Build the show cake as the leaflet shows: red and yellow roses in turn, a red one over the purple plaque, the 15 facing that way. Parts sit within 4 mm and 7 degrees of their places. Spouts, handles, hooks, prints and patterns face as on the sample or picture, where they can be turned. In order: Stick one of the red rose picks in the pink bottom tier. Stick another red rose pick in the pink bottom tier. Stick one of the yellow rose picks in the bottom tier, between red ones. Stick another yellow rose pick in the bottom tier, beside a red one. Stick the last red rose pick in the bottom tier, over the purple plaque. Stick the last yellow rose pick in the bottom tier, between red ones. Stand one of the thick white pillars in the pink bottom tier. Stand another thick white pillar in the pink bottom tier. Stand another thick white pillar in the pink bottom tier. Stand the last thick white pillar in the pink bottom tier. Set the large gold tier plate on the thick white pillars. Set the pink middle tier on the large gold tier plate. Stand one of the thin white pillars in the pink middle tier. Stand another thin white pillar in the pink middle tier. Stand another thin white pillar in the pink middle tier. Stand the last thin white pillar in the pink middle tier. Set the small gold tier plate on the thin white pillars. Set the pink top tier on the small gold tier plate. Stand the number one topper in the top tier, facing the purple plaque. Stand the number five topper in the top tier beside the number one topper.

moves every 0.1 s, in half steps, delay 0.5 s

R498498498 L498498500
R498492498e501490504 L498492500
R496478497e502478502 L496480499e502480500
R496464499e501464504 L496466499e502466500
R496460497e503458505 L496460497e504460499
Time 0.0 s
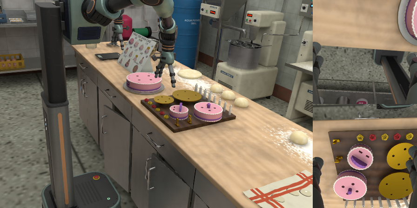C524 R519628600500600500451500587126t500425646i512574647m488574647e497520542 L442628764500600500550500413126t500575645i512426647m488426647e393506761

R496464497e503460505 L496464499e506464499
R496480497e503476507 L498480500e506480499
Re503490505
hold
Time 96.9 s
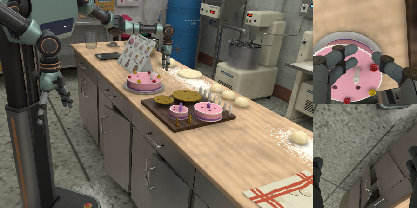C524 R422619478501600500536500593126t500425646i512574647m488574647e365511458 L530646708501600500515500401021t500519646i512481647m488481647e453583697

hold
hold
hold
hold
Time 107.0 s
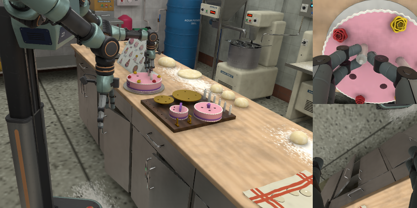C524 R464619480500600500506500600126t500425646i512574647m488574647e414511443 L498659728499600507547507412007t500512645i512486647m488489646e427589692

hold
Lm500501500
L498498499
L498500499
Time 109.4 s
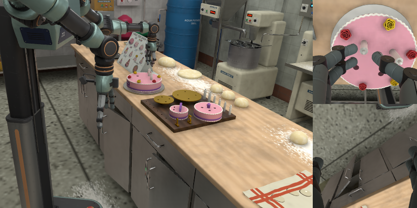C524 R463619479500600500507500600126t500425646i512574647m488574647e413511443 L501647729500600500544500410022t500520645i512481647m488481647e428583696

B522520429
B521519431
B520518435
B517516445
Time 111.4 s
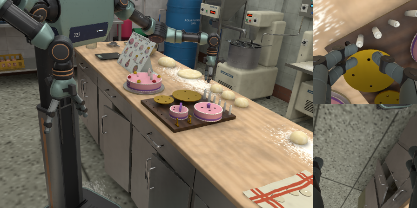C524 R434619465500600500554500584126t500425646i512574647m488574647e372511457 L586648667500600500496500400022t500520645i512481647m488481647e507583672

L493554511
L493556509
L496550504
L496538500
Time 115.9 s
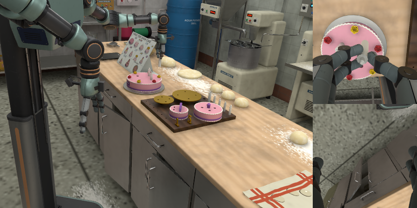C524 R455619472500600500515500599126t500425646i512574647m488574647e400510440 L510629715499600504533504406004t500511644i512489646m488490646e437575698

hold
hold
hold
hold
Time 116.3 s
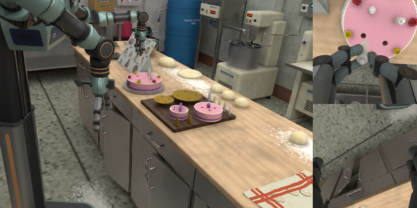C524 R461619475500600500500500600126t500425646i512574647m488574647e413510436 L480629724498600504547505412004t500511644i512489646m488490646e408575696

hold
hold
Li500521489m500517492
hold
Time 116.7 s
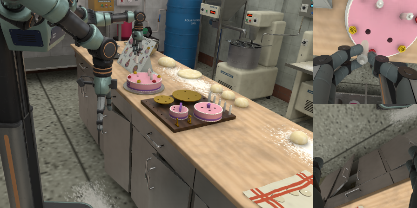C524 R463619476500600500499500600126t500425646i512574647m488574647e415510436 L477629725498600504548505413004t500511644i512489646m488490646e404575696

L500500500
hold
L498506499
L497518498
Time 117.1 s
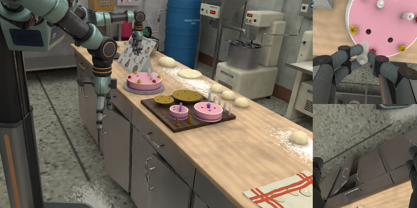C524 R462619476500600500499500600126t500425646i512574647m488574647e415511435 L477629725498600505548505413004t500511644i512489646m488490646e403575696

L501534496501500498500
L505550496
L507556498501500498500
L505558496
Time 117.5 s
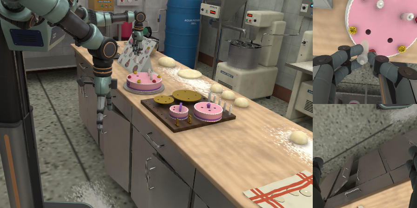C524 R462619476500600500499500600126t500425646i512574647m488574647e415511436 L477630725498600504548505413004t500511644i512490646m488490646e404575696

L502550497504502498500
L500534497
L496520499
hold
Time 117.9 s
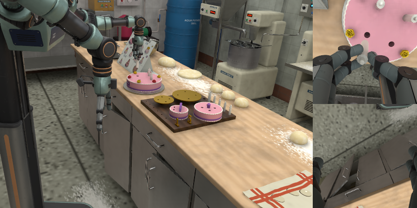C524 R462619476500600500499500600126t500425646i512574647m488574647e415511436 L478639725498600505548505413004t500511644i512490646m488490646e405580693

hold
hold
hold
hold
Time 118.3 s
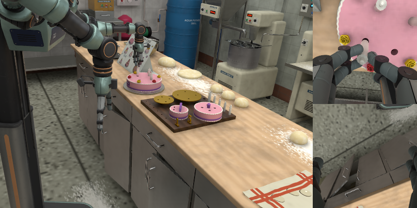C524 R462619476500600500499500600126t500425646i512574647m488574647e415511435 L479649725499600506548506412004t500511644i512490646m488490646e407586689

L498506499
L498514499
L498516499497500500500
L498514499
L498508499500500500500
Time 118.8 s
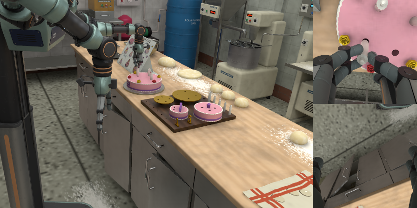C524 R462619476500600500499500600126t500425646i512574647m488574647e415511436 L479649725499600507548506412004t500511644i512490646m488490646e407586689

hold
hold
L497508498
L498516499
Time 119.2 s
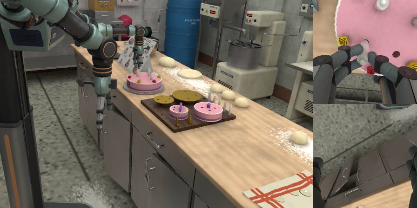C524 R462619476500600500499500600126t500425646i512574647m488574647e415511436 L479652725499600506548506412004t500511644i512490646m488490646e408587688

L497520500
L497520500
L498522499
L498520499
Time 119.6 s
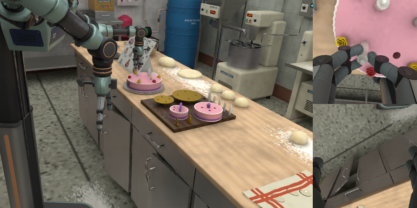C524 R462619476500600500499500600126t500425646i512574647m488574647e415511436 L479653725499600506548506412004t500511644i512490646m488490646e408587687

L496514499
hold
hold
hold
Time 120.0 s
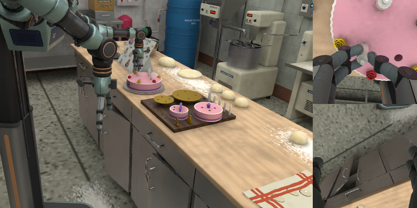C524 R462619476500600500499500600126t500425646i512574647m488574647e415511436 L479657725499600506548506412004t500511644i512490646m488490646e409589686

Lt500483492i500516493m500513495
Lt500494498i500506498m500504499
Lt500501500i500499500m500499500
Lt500502500i500498500m500498500
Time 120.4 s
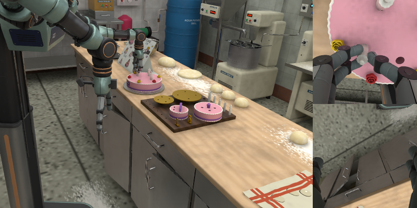C524 R462619476500600500499500600126t500425646i512574647m488574647e415511436 L479659725499600506548506412004t500511644i512490646m488490646e410589685

Lt500503500i500497500m500497500
Lt500504500i500496500m500496500
Lt500506500i500494500m500494500
Li500495500m500493501
Lt500503501i500497500m500496501
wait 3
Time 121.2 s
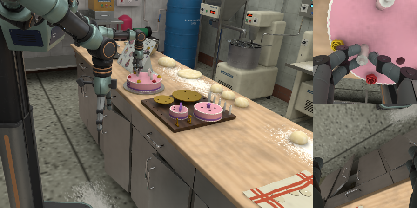C524 R462619476500600500499500600126t500425646i512574647m488574647e415511436 L479659725499600506548506412011t500515645i512486647m488487646e410590685

L500500500
hold
L498496499
L496484499
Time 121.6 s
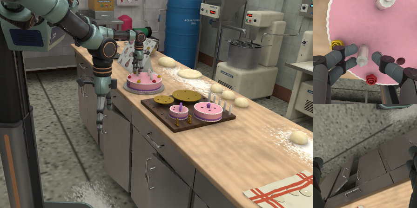C524 R462619476500600500499500600126t500425646i512574647m488574647e415511435 L479660725499600506548506412021t500519645i512481647m488481647e410590685

L496468499500498500500
L496454499500494500500
L497448500500486500500
L498456499498468499500
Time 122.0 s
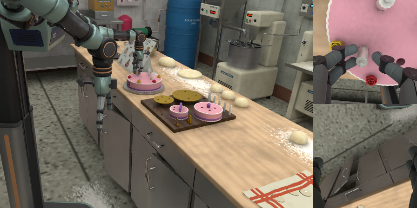C524 R462619476500600500499500600126t500425646i512574647m488574647e415511436 L479660725499600506548505412021t500519646i512481646m488481647e410590685

L499466502497450498500
L502472504494442498500
L502476507494438498500
L501492508497442498500
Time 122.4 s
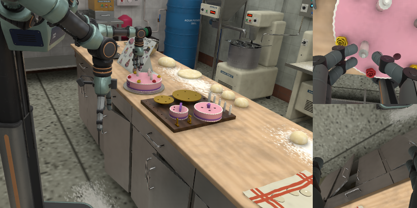C524 R462619476500600500499500600126t500425646i512574647m488574647e415511436 L479653725499600506551506414021t500519646i512481646m488481647e408588687

L503508510498448496500
L504512508498458496500
L502508507498468499500
L499502504500482500500
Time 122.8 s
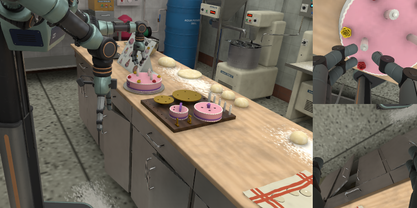C524 R462619476500600500499500600126t500425646i512574647m488574647e415511436 L480645725498600502582502443021t500519646i512481646m488481647e409584690

hold
hold
B500500499
B503502493
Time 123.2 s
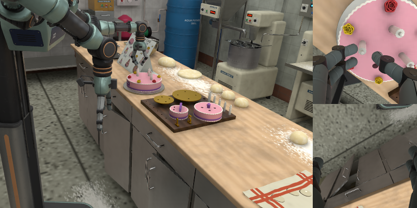C524 R462619476500600500499500600126t500425646i512574647m488574647e415511436 L481647727500600500596500471021t500519646i512481646m488481647e411584689

L498498499 B509506480
B515511466
B520515454
B525518444
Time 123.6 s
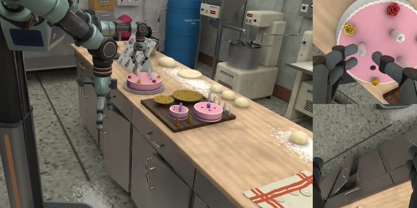C524 R462619476500600500499500600126t500425646i512574647m488574647e415511436 L481647728500600500597500476021t500519646i512481646m488481647e412584689

B530520435
B532521430
B532521427
B532521426
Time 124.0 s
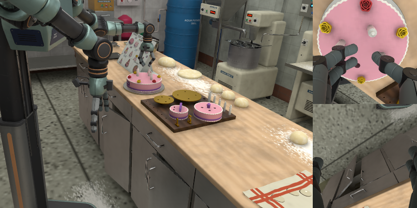C524 R459619472500600500506500600126t500425646i512574647m488574647e411510436 L497647722500600500595500468021t500519646i512481647m488481647e423584688

B530520432
B528518437
B524516445
B519513457
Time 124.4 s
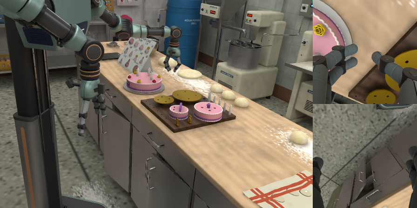C524 R453619466500600500526500596126t500425646i512574647m488574647e399510439 L540648703500600500587500450021t500519646i512481647m488481647e458584684

B514510469
B507505483
hold
hold
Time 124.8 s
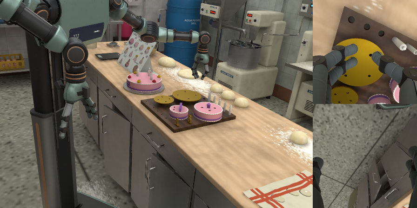C524 R444619459500600500545500589126t500425646i512574647m488574647e384511444 L578648673500600500574500433021t500519646i512481647m488481647e495584672

hold
hold
hold
hold
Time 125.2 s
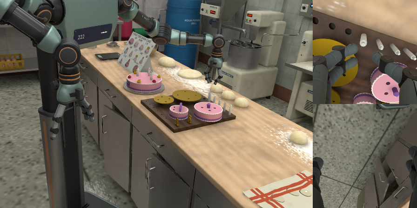C524 R441619457500600500553500585126t500425646i512574647m488574647e378511448 L592648660500600500569501427021t500519646i512481646m488481647e511584664

hold
hold
hold
hold
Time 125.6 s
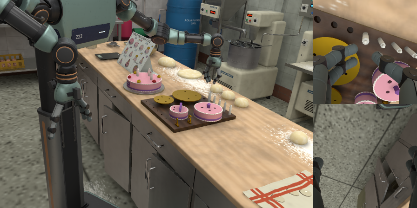C524 R440619457500600500552500585126t500425646i512574647m488574647e378511448 L590647660500600500569500428021t500519646i512481646m488481647e511584664

L498512500
L500528498
L500544496
L498554500
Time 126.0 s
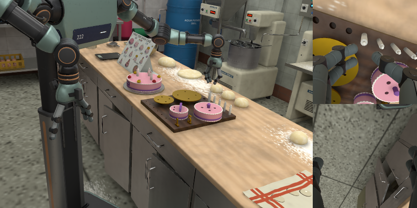C524 R441619457500600500552500585126t500425646i512574647m488574647e379511448 L591648660500600500569500428021t500519646i512481646m488481647e511584664

L496558500
L498552502
L498538500
L496526500
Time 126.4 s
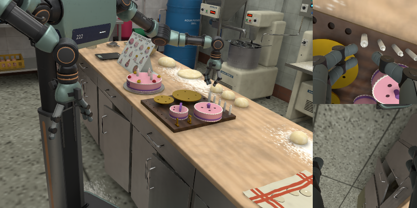C524 R440619457500600500552500585126t500425646i512574647m488574647e379511448 L591652660500600500569500428021t500519646i512481646m488481647e511585662

L498512502
L498502500
hold
hold
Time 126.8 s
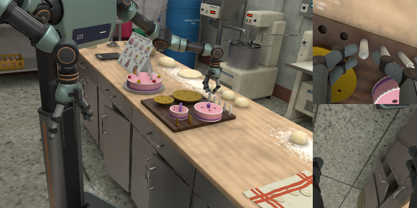C524 R440619457500600500552500585126t500425646i512574647m488574647e378511448 L591665660500600500569500428021t500519646i512481647m488481647e513588655

Lt500495500i500504500m500505500
Li500505500
L498498502500502500500t500495500m500506500
Lt500495500i500505500m500506500
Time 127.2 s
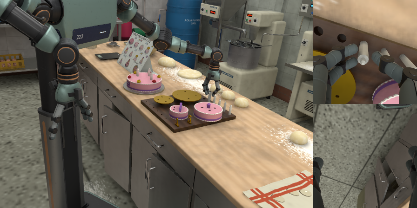C524 R440619457500600500552500585126t500425646i512574647m488574647e378511448 L591667660500600500569500428021t500519646i512481646m488481647e514589654

Lt500495500i500505500m500506500
L498494500t500499500i500505500m500501500
L496484500t500495498i500503499m500504498
L494470499t500485492i500510495m500512494
L488456495500512500500t500476487i500516492m500518491
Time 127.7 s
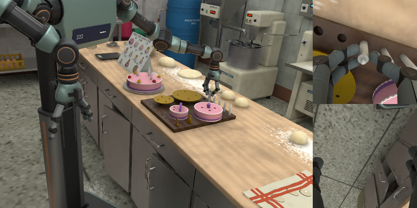C524 R440619457500600500552500585126t500425646i512574647m488574647e378511448 L591667660500600500569500427013t500515646i512485647m488486647e514589654

L477446484500526500500t500481491i500513494m500515494
L459444466502540500500
L442448452502548502500t500480490i500516493m500517493
L429452441502556502500t500477487i500518491m500519491
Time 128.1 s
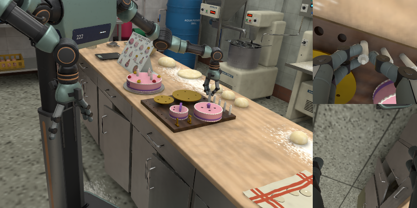C524 R440619457500600500552500585126t500425646i512574647m488574647e379511448 L591665660500600500568500427009t500513646i512488647m488488647e513589655

L424458434502560502500t500476487i500519491m500520491
L422466432502560502500
L428476439502554502500
L441484448502544502500
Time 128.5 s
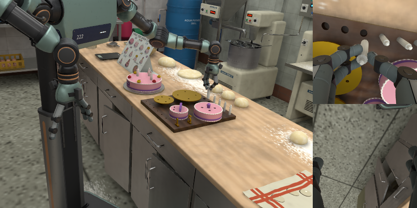C524 R441619457500600500552500585126t500425646i512574647m488574647e378511448 L586655656500600501554501416005t500511645i512489646m488489646e507588664

L454490459500534500500t500478488i500518492m500518491
L474496477500520500500t500481490i500516493m500516493
L490498495t500484492i500513494m500514494
L498498500
